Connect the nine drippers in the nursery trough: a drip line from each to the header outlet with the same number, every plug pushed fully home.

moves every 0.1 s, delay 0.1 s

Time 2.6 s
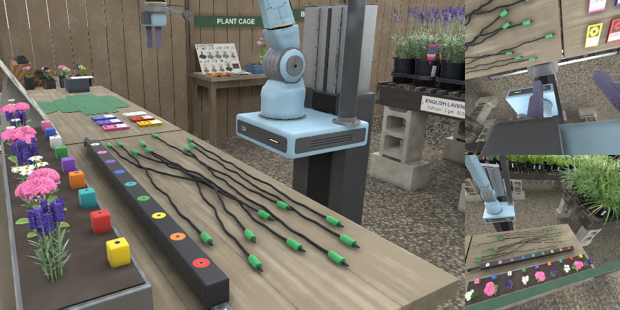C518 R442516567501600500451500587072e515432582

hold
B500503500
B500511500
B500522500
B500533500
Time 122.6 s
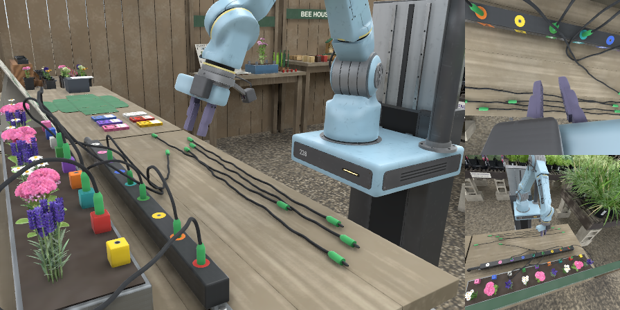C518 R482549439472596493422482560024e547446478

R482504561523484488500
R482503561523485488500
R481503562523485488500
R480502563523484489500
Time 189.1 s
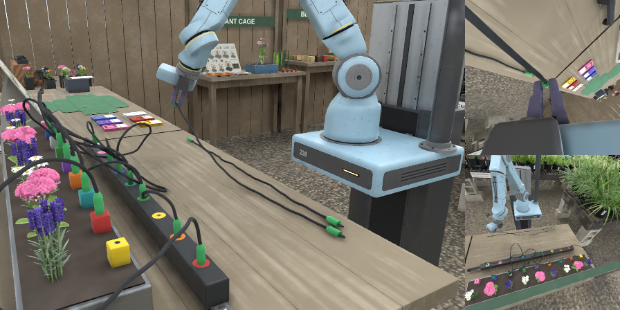C518 R459553534466590527407463506010e528443531

R471494476472511508500
R471497476471511507500
R471499476471512506500
R471500476472512504500
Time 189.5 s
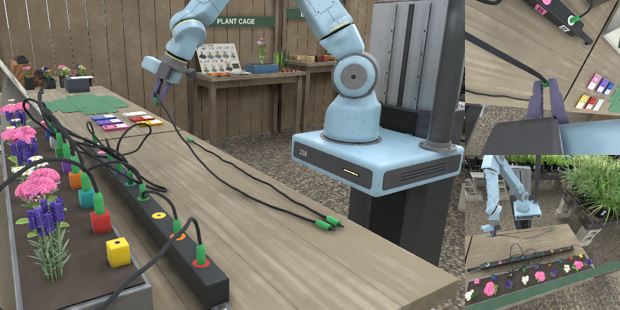C518 R447549523457590496416461538010e526446542

R470501476473513503500
R468502476474515503500
R468506475476517502500
R468513474478517501500
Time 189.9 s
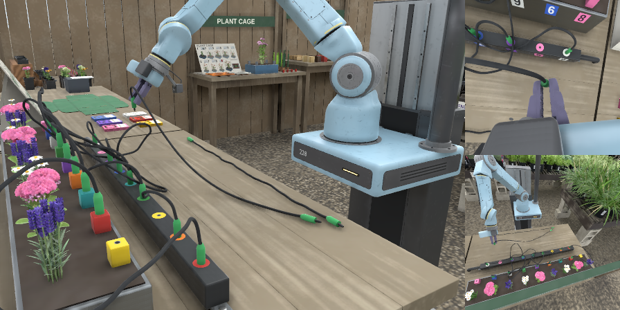C518 R433549513448580471429478567010e518456553

R466524476482516501500
R467533479487514501500
R477534484493509500500
R488529491498503500500
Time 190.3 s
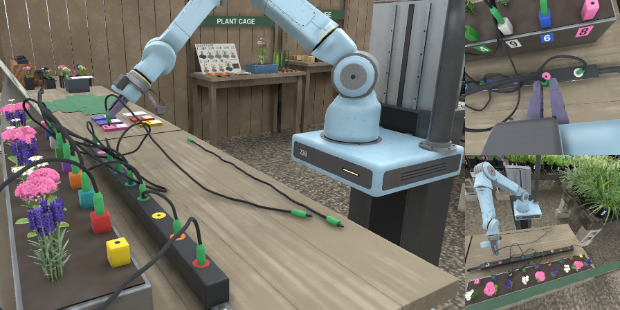C518 R418558503439571464448498585010e505467547

R495517497
R499507499
hold
hold
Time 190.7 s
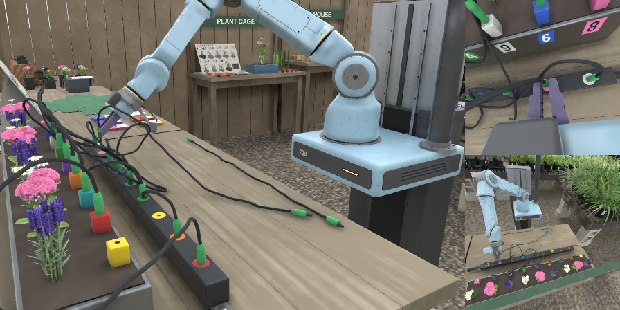C518 R415566500438570464450500587010e500472543

hold
hold
hold
hold
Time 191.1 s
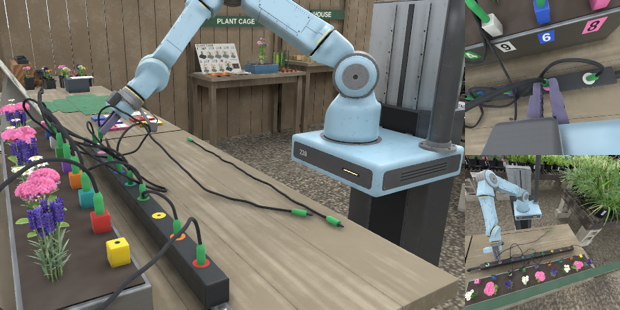C518 R415566500438570465450500587010e500472543

hold
hold
hold
hold
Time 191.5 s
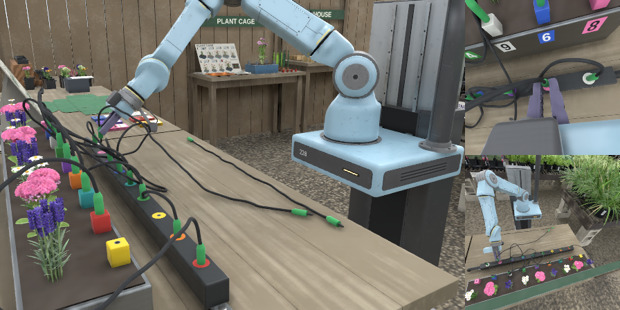C518 R415566500438570465450500587010e500472543

R500507499499500499500
R500513499499500498500
R499514499
R500511499
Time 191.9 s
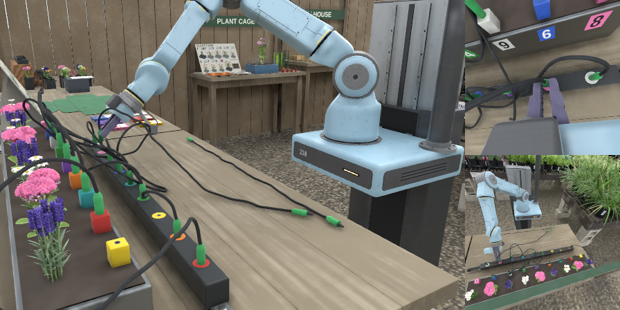C518 R415569500439571464450501587010e498474544

R500511500
R500512500
R500512500
R501514500501500498500
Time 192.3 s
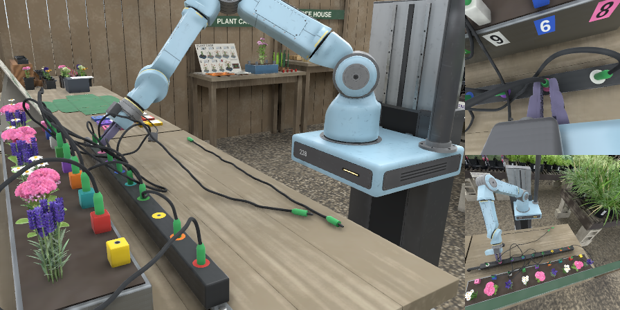C518 R415573500439570464450501587010e496477543

R501516500501500497500
R501519500501500496500
R501519500
R501518501501500496500
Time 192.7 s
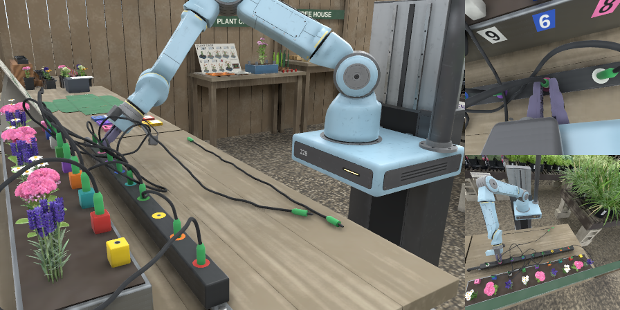C518 R415575500439571464450501587010e495478543

hold
hold
R501513500
R501508500500501497500
R500504500500501498500
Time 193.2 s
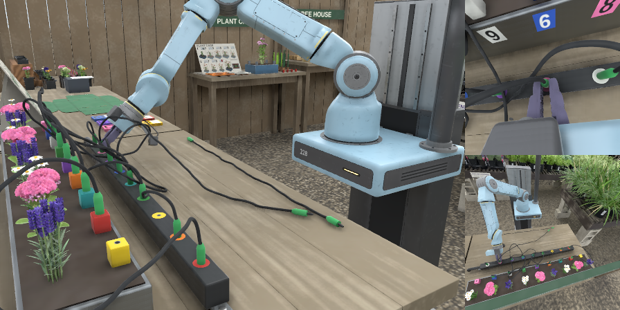C518 R415575500439570464450501587009e495478543

R500500500500500499500
R500499500
hold
hold
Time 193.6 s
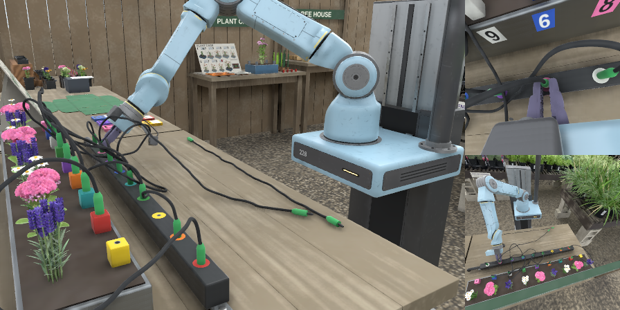C518 R415575500439571464450501587009e496478543

R500499500500500500514
hold
R500500500
hold
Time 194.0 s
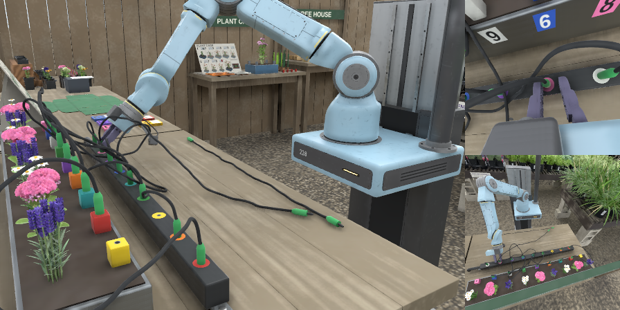C518 R415575500439571464450501587024e496478543

hold
R501500499
R507494502
R515483507
R523468513501501498500
R528456517503504494500
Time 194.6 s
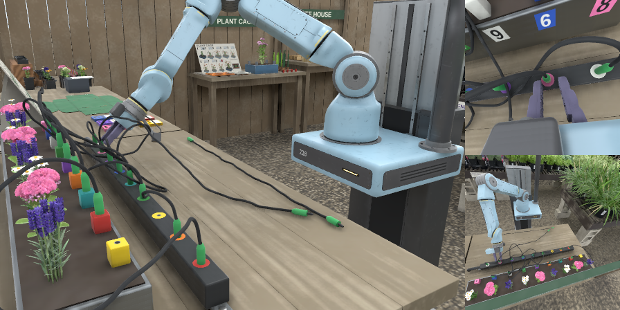C518 R418572501439571464450501587024e498474544

R533452511506507489500
R538455498507509485500
R543469481507510482500e536462458
R549485468508512479500e528473451
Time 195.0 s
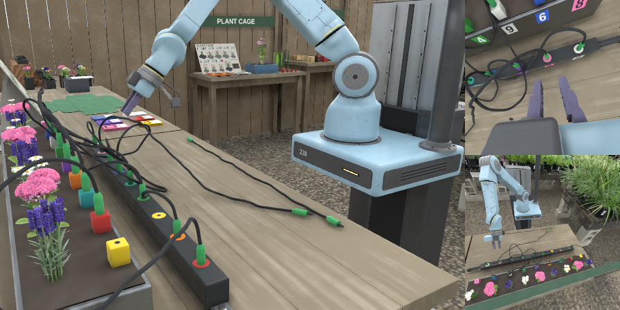C518 R432552505447581475459502591024e515454538

R551497461508513478500
R552502458507513477500
R553505456505514476500
R553505456504514475500
